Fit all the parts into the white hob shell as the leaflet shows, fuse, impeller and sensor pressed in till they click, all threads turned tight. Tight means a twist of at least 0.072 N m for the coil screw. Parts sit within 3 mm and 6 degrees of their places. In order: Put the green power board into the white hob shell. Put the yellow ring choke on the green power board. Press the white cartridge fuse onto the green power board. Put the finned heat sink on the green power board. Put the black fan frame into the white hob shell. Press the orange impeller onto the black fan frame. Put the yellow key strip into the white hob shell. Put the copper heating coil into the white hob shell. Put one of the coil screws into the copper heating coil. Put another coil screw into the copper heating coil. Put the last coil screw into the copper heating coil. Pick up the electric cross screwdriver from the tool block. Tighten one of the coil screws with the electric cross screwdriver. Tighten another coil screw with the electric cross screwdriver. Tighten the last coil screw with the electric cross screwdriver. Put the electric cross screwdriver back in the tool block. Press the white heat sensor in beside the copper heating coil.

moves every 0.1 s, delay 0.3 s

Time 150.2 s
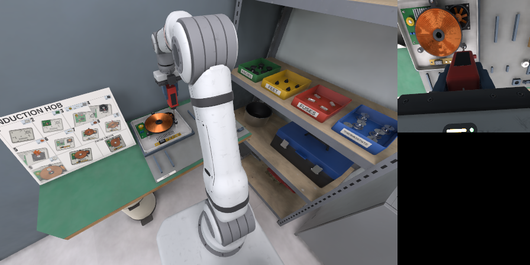C548 R470608405500600500585500553042e505526321

hold
R499507501
hold
hold
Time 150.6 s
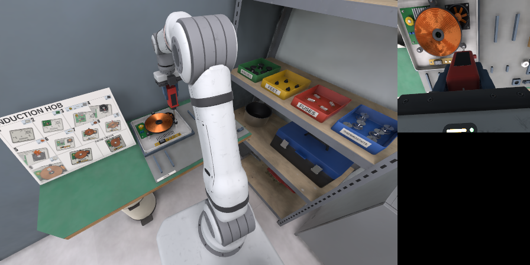C548 R470608405500600501585500553042e504526322

R500508500
hold
hold
hold
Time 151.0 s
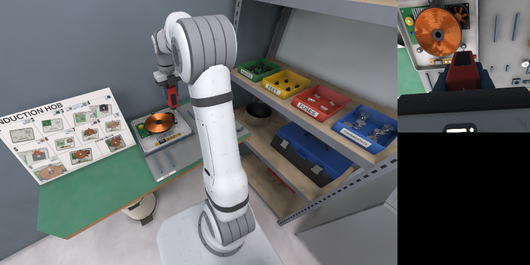C548 R469608405500600500585500553042e504526322

hold
hold
hold
R499507501
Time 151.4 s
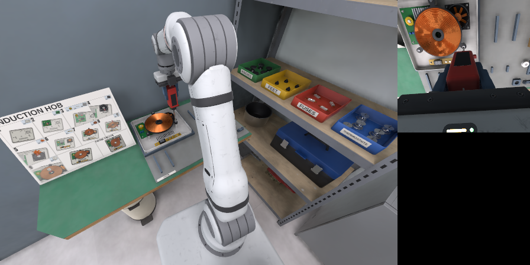C548 R470608405500600501585500553042e504526322

hold
hold
R500507500
hold
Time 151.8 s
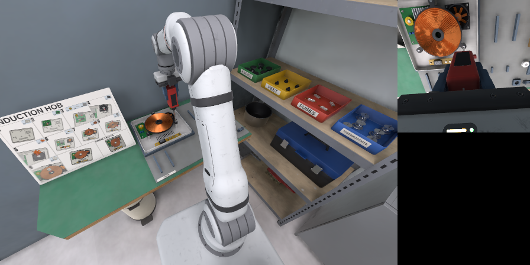C548 R469608405500600500585500553042e504526322

hold
R499507501
hold
hold
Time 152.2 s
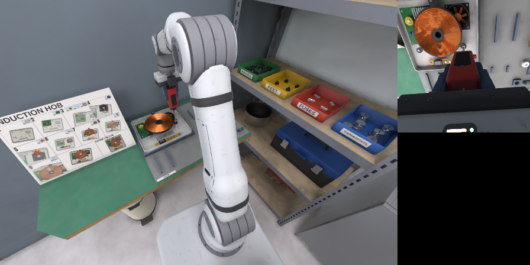C548 R470609405500600501585500553042e504526322

R500507500
hold
hold
hold
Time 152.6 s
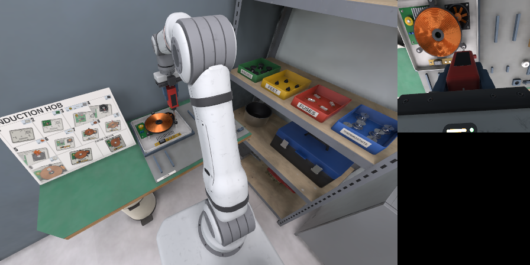C548 R469609405500600500585500553042e504526322

hold
hold
R499506501
hold
